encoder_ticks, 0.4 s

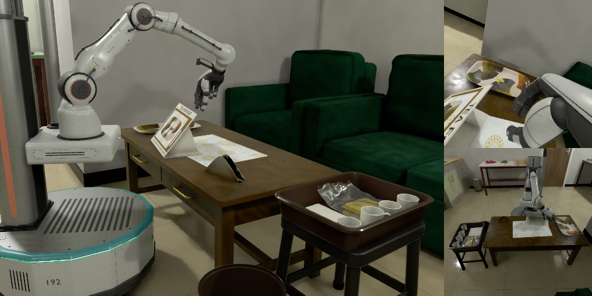R joints -24 38 77 16 85 -115, 545 376 166, -19 -4 -98, -21 98 0, 28, tips 22 42 176, 34 91 178, 9 91 178, -14 57 94, -30 55 85. Torso joints 173. Base. Camera 387 -1512 490, 13 95 -27, 99 -13 1
1774,2484,2928,2233,3016,741,28,22,42,176,34,91,178,9,91,178,-14,57,94,-30,55,85,173,0,0,2048

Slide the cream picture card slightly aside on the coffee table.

1774,2482,2925,2230,3020,742,28,22,42,176,34,91,178,9,91,178,-14,57,95,-29,55,84,130,0,0,2048
